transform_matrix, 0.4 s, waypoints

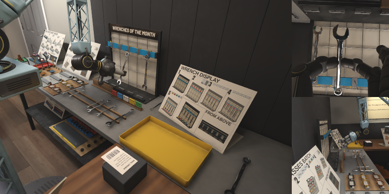R 640 -153 1035, 89 -15 -42, 17 99 -1, 3, tips 0 -16 158, 30 95 176, 0 11 160, -30 100 175. Camera -171 -827 1437, 75 46 -48, 53 -84 3
matrix: -0.416 0.167 0.894 0.640 0.065 0.986 -0.153 -0.153 -0.907 -0.005 -0.421 1.035; gripper: 0.003; thumb: 0.000 -0.016 0.158; index: 0.030 0.095 0.176; middle: 0.000 0.011 0.160; ring: -0.030 0.100 0.175

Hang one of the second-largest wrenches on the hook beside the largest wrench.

matrix: -0.040 0.190 0.981 0.690 0.003 0.982 -0.190 -0.177 -0.999 -0.005 -0.040 1.032; gripper: 0.000; thumb: 0.000 -0.009 0.154; middle: 0.000 0.002 0.155
